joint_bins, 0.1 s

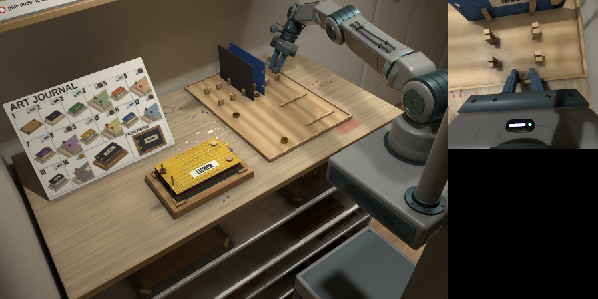R joints 11 80 -16 34 46 80 63, 754 -76 25, 1 50 -87, 100 -3 -1, 27. Torso joints 555. Base. Camera -355 860 863, 64 -39 -66, -56 -83 -5

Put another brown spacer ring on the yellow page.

128 128 128 128 128 128 128 0 128 128 128 128
